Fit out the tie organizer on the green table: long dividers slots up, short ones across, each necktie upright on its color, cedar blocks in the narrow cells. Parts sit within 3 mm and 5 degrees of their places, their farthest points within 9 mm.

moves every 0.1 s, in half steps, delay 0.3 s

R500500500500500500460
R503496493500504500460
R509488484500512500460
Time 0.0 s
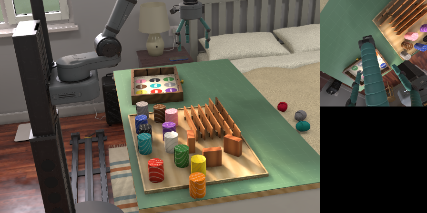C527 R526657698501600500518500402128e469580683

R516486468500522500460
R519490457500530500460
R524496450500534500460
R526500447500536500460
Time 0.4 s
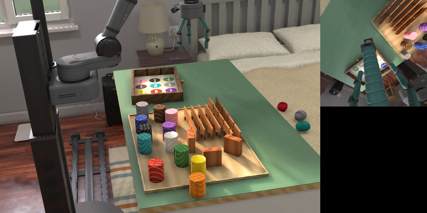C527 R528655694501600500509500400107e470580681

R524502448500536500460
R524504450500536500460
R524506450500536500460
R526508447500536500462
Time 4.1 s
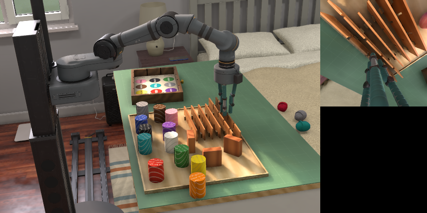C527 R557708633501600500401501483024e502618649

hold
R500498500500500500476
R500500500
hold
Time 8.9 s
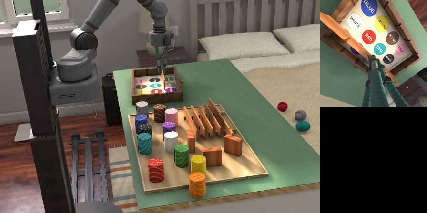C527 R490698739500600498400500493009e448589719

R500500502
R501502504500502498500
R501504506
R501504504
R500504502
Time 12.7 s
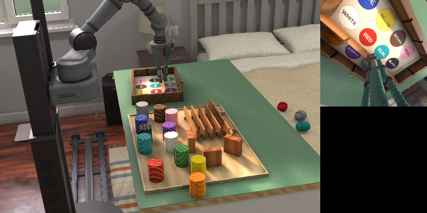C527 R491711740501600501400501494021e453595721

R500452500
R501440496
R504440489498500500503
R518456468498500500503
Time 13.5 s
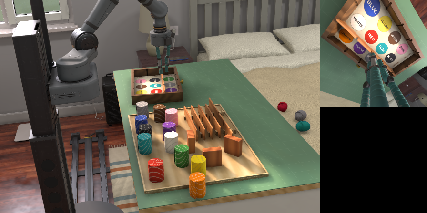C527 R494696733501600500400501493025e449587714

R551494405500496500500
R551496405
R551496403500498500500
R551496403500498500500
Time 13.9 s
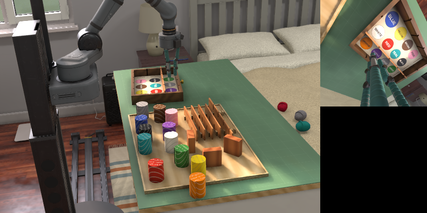C527 R505694712501600501400501491025e457586703

R551498405498498500500
R551500405498498500500
R553500405500496500500
R551500403
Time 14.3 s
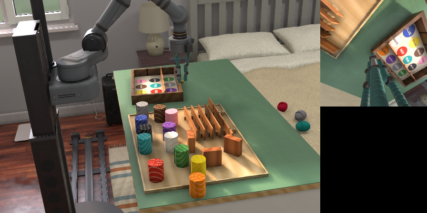C527 R516693690500600500401500490025e466587691

R551500403500498498500
R551500405500498498500
R551500405500498500500
R553502405500496500500e544534437
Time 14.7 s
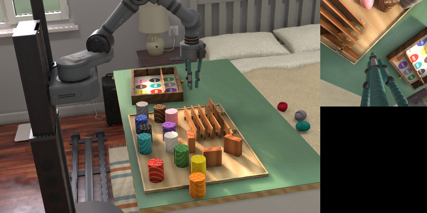C527 R528693669500600500401500487025e476591677

R553504403e540540438
R549506406500498498500e541538434
R548506410500498498500
R544508419
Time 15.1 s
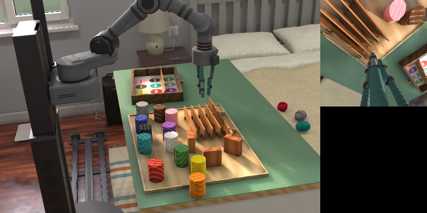C527 R539693647499600500401499485025e486598663

R535508435500498498500
R524512458
R513514477
R506510490
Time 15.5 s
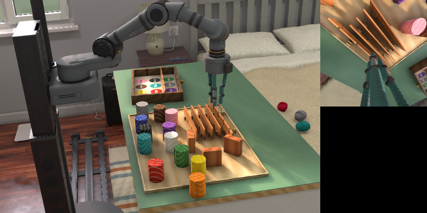C527 R548695629499600500401499484025e495606649

hold
hold
hold
hold
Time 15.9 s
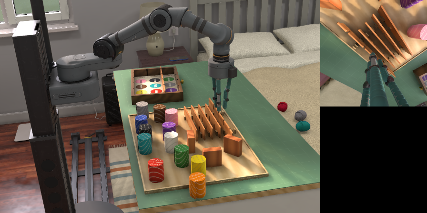C527 R550697626500600500401500483025e496609647

R500522500
R500542498500500498500
R500550498
R500544500
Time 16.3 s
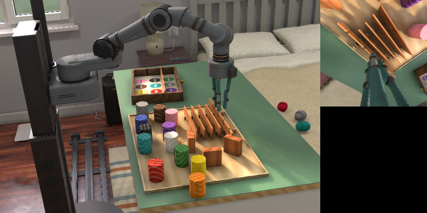C527 R550699626500600500401500484025e496609647

R500538500
R502530500
R500516500
hold
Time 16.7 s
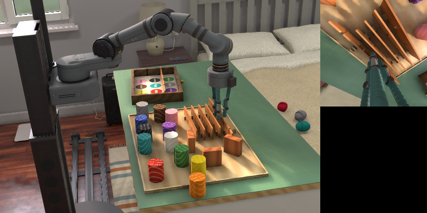C527 R550709626501600500401501483025e498614647

hold
R500500500500500500475
hold
hold
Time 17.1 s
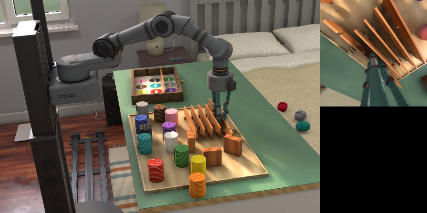C527 R550711626501600500401501484025e498615647

hold
hold
hold
hold
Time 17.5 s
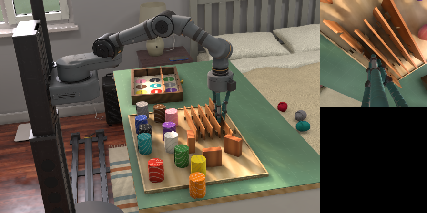C527 R550711626501600500401501484011e498615647

hold
hold
hold
hold
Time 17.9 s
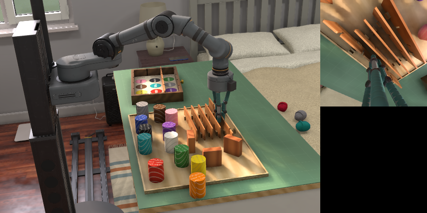C527 R550711626501600500401501484010e498615647

hold
R500474500
R500448500
R495432505500496500500
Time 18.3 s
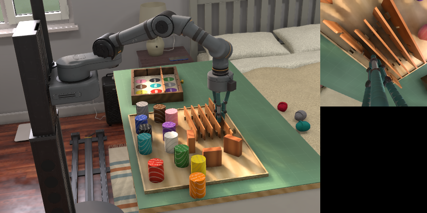C527 R550711626501600500401501484010e498615647

R490432512500490500500
R482446529500478500500
R472466543500468502500
R467478548500464502500
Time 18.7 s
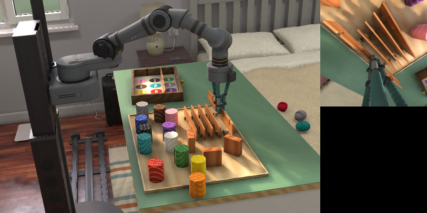C527 R549698627502600500402502480010e495607648

R467482548500464502500
R467486546500464502500
R465488548500462502500
R465490548500462500500
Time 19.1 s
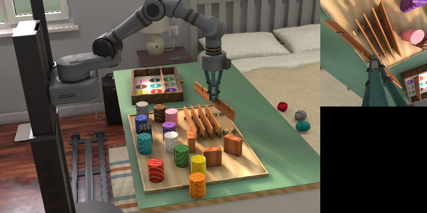C527 R542691637502600500410501456010e489598656

R467492548500464500500
R467492548500464502500
R467492548500462502500
R467494548502462502500
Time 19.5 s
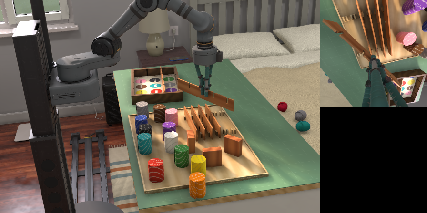C527 R535689648502600500427501432010e482591663

R467494548502464502500
R467494546500464500500
R467496548500464500500
R465496548500464502500
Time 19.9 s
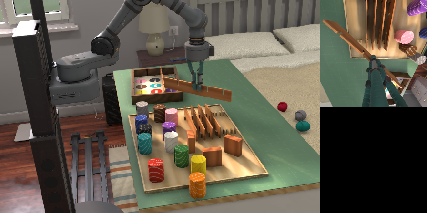C527 R528688658501600501449501414010e476587670

R467496548500462502500
R467496548500462500500
R467496548500464500500
R467498548500464502500e472490531
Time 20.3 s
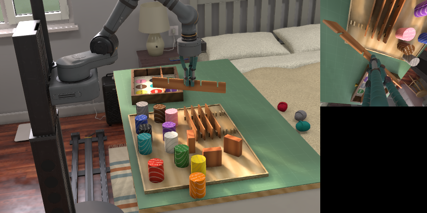C527 R521687669501600501476501403010e470583676

R467498548500462502500e474492530
R467498548500462500500e471490527
R467498546502464500500e473490524
R465500546502464502500
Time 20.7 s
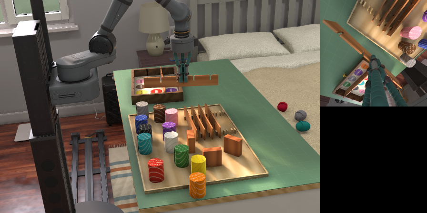C527 R514686680501600501504501400009e463580683

R467500548500464502500
R467500548500464500500
R467500548500462500500
R467500548500462500500
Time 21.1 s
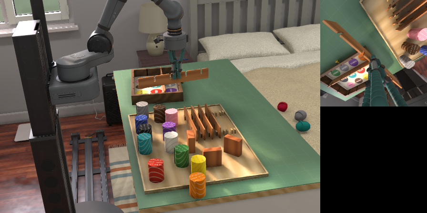C527 R506686690501600501532501405009e458578688

R467500548500464500500
R467500548502464500500
R467502546502462500500
R467502546500462500500
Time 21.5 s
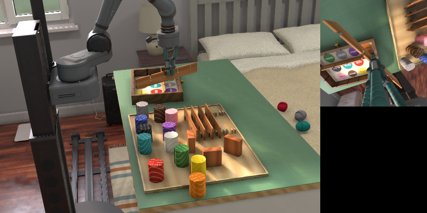C527 R499686701501600501557500418009e452577693

R467502548500464500500
R467502548500464500500
R467502546502462500500
R469502546502462500500
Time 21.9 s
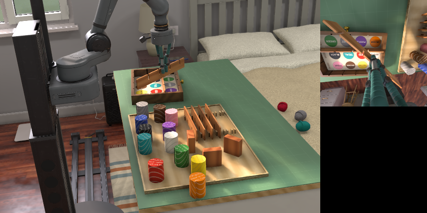C527 R492687712501600502578500438009e447576698

R467504548500464500500
R467506548500464500500
R467506548500464500500
R469506548502464500500
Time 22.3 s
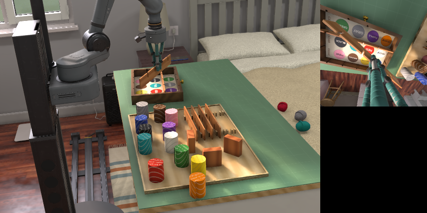C527 R485687722501600502593500463009e443575702

R469508546502464500500
R472512541502468500500
R477514534500474500500
R483516524500480500500
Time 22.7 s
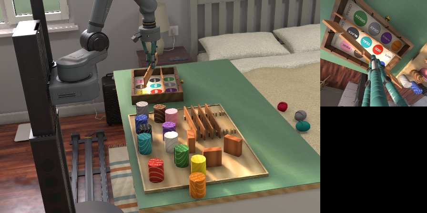C527 R478689733501600502599499490009e440576707

R491520514500488500500
R495522505500494500500
R498522502
R500512500
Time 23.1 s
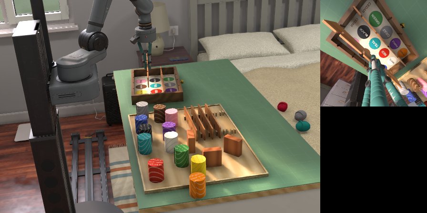C527 R474693738501600502600499505009e440577711

hold
hold
hold
hold
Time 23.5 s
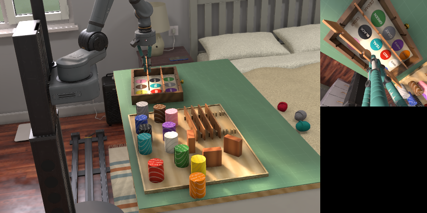C527 R474696739501600502600499506009e441578713

hold
R500500500
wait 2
R500502500
R500506502
R500510502
R500510502
R500510502
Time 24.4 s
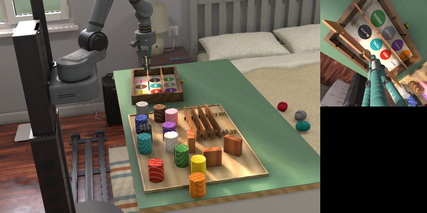C527 R474696739501600502600499506009e442578713

R500510500
R500510500
R500508500
R498506500
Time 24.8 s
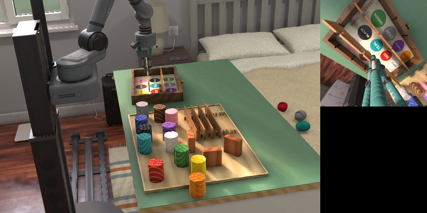C527 R474698739501600502600499506009e443579714

R498508498
R500508498
R502506498
R502506498
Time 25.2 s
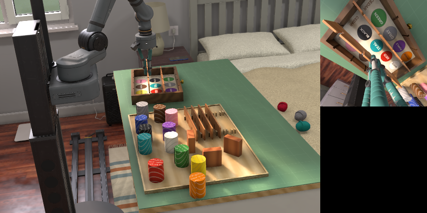C527 R474700739501600502600499506009e444580715

R500506500
R500508500
R500510502498500500500
R500510502
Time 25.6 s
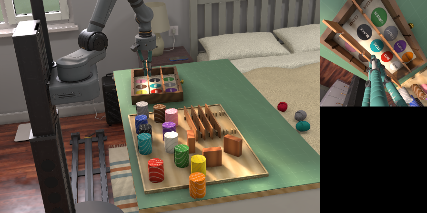C527 R474702739501600502600499506009e445581716

R500510502498500498500
R500510500
R500510500
R500510500
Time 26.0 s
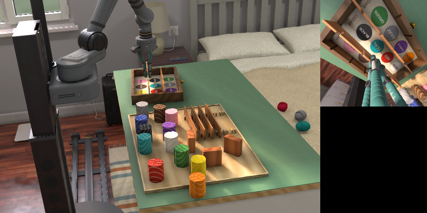C527 R474704739501600501600499506009e446582718

R500508500
R500508500
R500508500
R500510500
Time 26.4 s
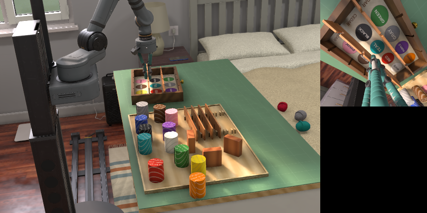C527 R474706739501600501600499506009e447583719

R500510500
R500508500
R500508500
R500510500
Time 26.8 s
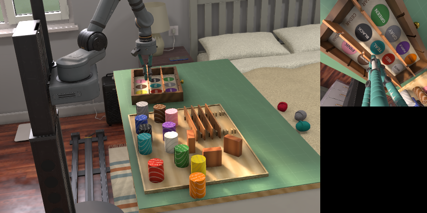C527 R474708739501600501600499506009e449584720

R500510500
R500506502
R500502500
R500502500500500500500
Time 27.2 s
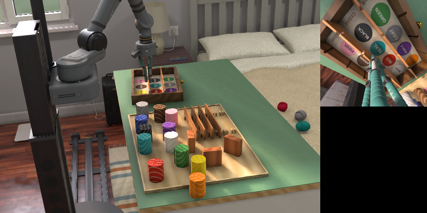C527 R474710739501600501600499506009e450585721

hold
hold
R500500500
hold
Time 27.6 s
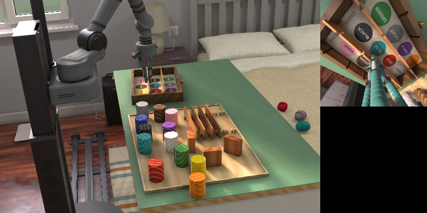C527 R474711739501600500600499506009e450586721

hold
hold
R500500500500500500513
hold
hold
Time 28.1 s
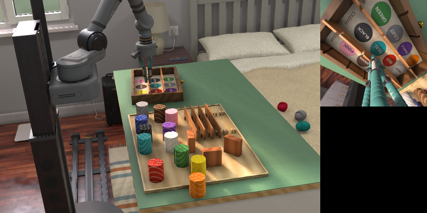C527 R474711739501600500600499506009e450586721

hold
hold
hold
hold
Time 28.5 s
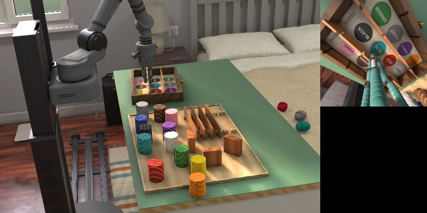C527 R474711739501600500600499506022e450586721

hold
R500478500
R502454500
R506442490
R513442477
R530452451
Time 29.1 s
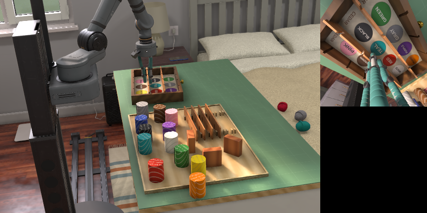C527 R474707739501600500600499506022e447583719

R546466427498498502500
R555476413
R558482410500498500500
R558486408500496500500
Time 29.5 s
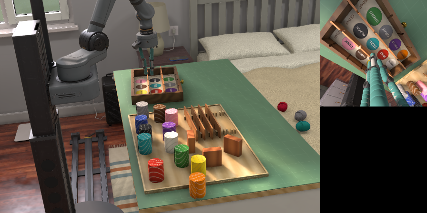C527 R479696732502600500600498506022e446577708

R558488408
R558492410
R558494410500498500500
R558494408
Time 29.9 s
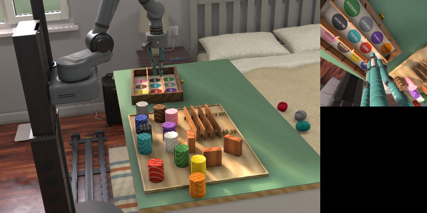C527 R491692711501600501600499509022e452576695

R560496407498498500500
R560498409498496500500
R558498410
R558498408500498498500
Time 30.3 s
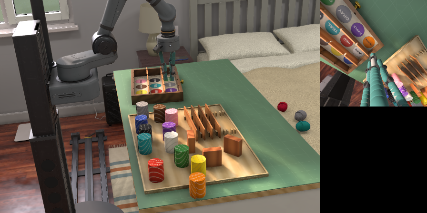C527 R504690691500600501599499510022e462577683

R558500408500498498500
R558502408e544524450
R560504409500498500500
R560506409
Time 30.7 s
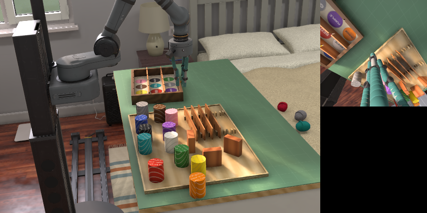C527 R517690670500600500599500513022e471580670

R560506407500496498500
R558508408
R555512414500498498500
R548516426
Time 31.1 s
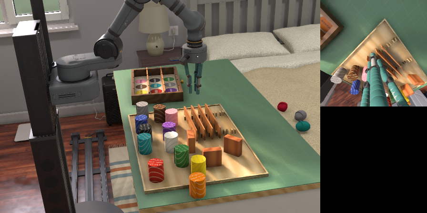C527 R530691650499600501599501514022e482587657

R538518441500498498500
R527520462
R514520479
R505512493
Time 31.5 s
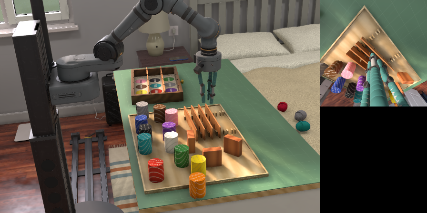C527 R541694632499600501599501516022e491596646

hold
R500500500
hold
hold
